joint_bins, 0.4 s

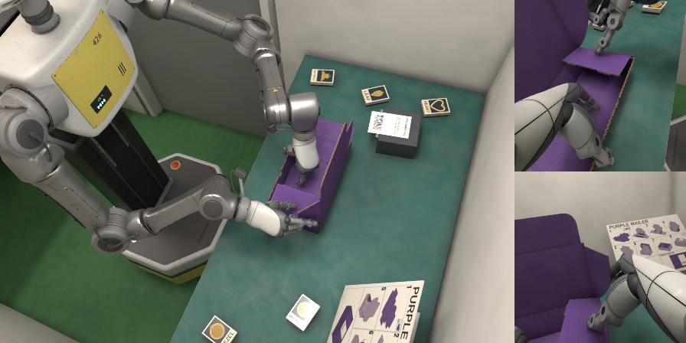R joints 14 12 -30 104 -18 -47 88, 675 -82 110, 53 57 -63, 84 -48 27, 46, tips 12 9 136, 16 95 138, 6 47 75, -11 44 67. L joints 43 29 -47 98 58 -85 24, 582 75 38, -44 8 -90, -69 61 39, 59, tips 10 2 134, 16 -100 136, 7 -47 80, -11 -44 71. Torso joints 759. Base. Camera 874 -486 1188, -29 39 -87, 91 39 -13

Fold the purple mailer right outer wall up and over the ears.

127 128 128 130 128 127 128 141 128 124 127 128 132 127 128 128 126 128 129 126 134 134 137 147 135 113 142 147 128 129 128 128 126 127 128 128 128 128 128 128 128 128 128 128
